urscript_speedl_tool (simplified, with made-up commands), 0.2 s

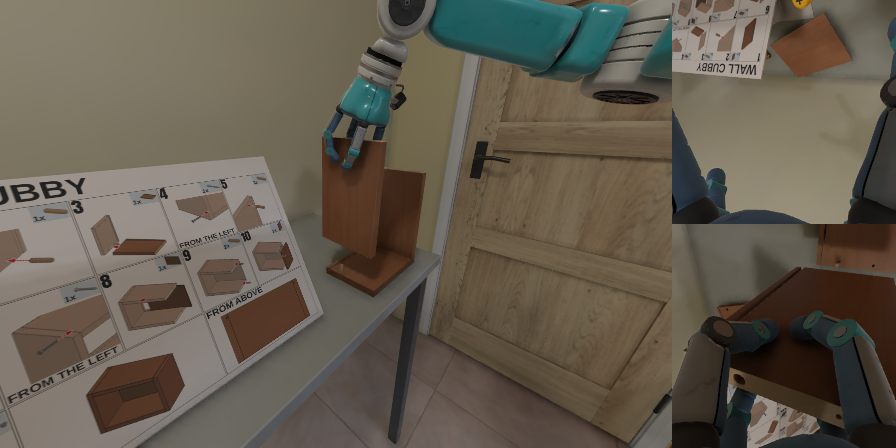R 17 53 442, -32 90 29, 0 30 -95, 19, tips 0 -15 122, 15 0 123, 0 18 123, -18 0 122. L -453 -69 -22, 14 82 56, -21 57 -79, 126, tips 0 83 118, 99 0 106, 0 -83 117, -95 0 109. Base. Head -35 22. Camera 314, 0 38 93, 100 0 0

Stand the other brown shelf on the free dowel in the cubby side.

right: speedl(in_tool([0.047, 0.043, 0.133, 0.00, 0.00, 0.00]), a=5)
right: rq_move(247)
right: set_thumb([0.005, 0.000, -0.002])
right: set_index([0.000, 0.000, 0.000])
right: set_middle([0.000, -0.005, -0.005])
right: set_ring([0.000, 0.000, 0.000])
left: speedl(in_tool([0.000, 0.000, 0.000, 0.00, 0.00, 0.00]), a=5)
left: rq_move(0)
left: set_thumb([0.000, 0.000, 0.000])
left: set_index([0.000, 0.000, 0.000])
left: set_middle([0.000, 0.000, 0.000])
left: set_ring([0.000, 0.000, 0.000])
set_base([0.000, 0.000, 0.00])
set_head([0.00, 0.00])
